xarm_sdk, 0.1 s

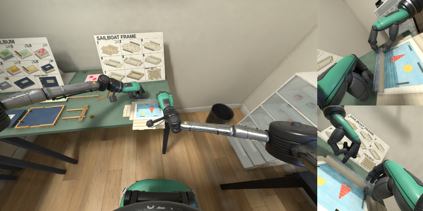R 571 4 29, 65 17 -74, 72 18 67, 15, tips 15 32 124, 21 62 125, 4 62 125, -13 62 121, -28 64 109. L 595 115 23, 13 -28 -95, -39 87 -31, 0, tips 21 -44 80, 17 -48 125, 6 -44 74, -10 -40 66, -23 -39 59. Base. Head 1 41. Camera 156 1 489, 63 1 -77, 1 -100 0
right.set_servo_cartesian([571.1, 4.4, 28.7, 137.6, -0.3, 104.7])
right.set_gripper_position(134)
right.move_thumb(15.2, 31.9, 124.0)
right.move_index(20.9, 62.0, 125.4)
right.move_middle(4.1, 62.0, 125.1)
right.move_ring(-12.5, 62.5, 121.5)
right.move_little(-27.9, 64.5, 109.5)
left.set_servo_cartesian([595.2, 114.9, 22.6, -162.0, 0.2, -156.0])
left.set_gripper_position(0)
left.move_thumb(20.8, -44.5, 80.0)
left.move_index(17.1, -48.3, 124.6)
left.move_middle(6.2, -43.7, 74.4)
left.move_ring(-9.9, -40.0, 66.0)
left.move_little(-22.6, -38.6, 59.4)
base.move(0.0, 0.0, 0.0)
head.move(0.8, 41.0)

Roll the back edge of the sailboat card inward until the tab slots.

right.set_servo_cartesian([572.6, 6.1, 28.4, 137.6, -0.4, 105.1])
right.set_gripper_position(135)
right.move_thumb(15.5, 32.3, 124.0)
right.move_index(21.0, 62.6, 126.0)
right.move_middle(4.1, 62.1, 125.0)
right.move_little(-27.9, 63.7, 109.4)
left.set_servo_cartesian([591.3, 118.6, 22.0, -162.0, 0.2, -155.8])
left.move_thumb(20.8, -44.6, 79.8)
left.move_index(16.7, -48.1, 124.9)
left.move_middle(6.4, -43.9, 74.8)
left.move_ring(-9.9, -40.0, 65.9)
left.move_little(-22.6, -38.6, 59.3)
